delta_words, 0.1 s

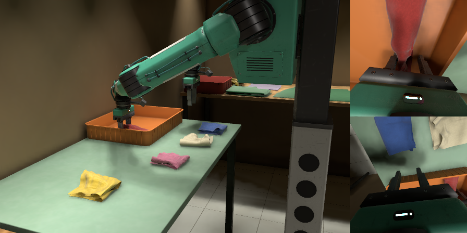R 76 348 1584, 0 100 0, -37 0 -93, 44. L -230 464 1465, 0 100 0, -37 0 -93, 54. Base. Camera 489, 0 26 97, 100 1 0

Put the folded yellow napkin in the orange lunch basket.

L up 8 near 1 tipaway 0 open 2 B500500500
